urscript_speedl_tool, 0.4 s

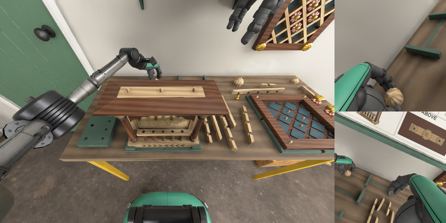R 170 84 312, -25 97 1, 9 1 100, 78, tips 15 1 124, 24 93 125, 7 93 125, -10 40 66, -22 39 60. L -65 396 552, 14 99 -1, -49 6 -87, 32, tips 15 -22 124, 23 -68 125, 6 -70 125, -10 -40 62, -21 -40 56. Base. Head 0 38. Camera 423, 0 78 63, 100 0 0

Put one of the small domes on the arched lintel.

speedl(in_tool([0.000, 0.000, 0.000, 0.00, 0.00, 0.00]), a=5) # right
rq_move(49) # right
set_thumb([0.000, 0.000, 0.000]) # right
set_index([0.000, 0.000, 0.000]) # right
set_middle([0.000, 0.000, 0.000]) # right
set_ring([0.000, 0.000, 0.000]) # right
set_little([0.000, 0.000, 0.000]) # right
speedl(in_tool([0.061, 0.069, -0.172, -0.03, 0.01, 0.05]), a=5) # left
rq_move(210) # left
set_thumb([0.000, -0.005, 0.000]) # left
set_index([0.001, 0.004, 0.001]) # left
set_middle([0.000, 0.000, 0.000]) # left
set_ring([0.000, -0.003, -0.008]) # left
set_little([-0.002, -0.001, -0.005]) # left
set_base([0.000, 0.000, 0.000])
set_head([0.00, 0.00])
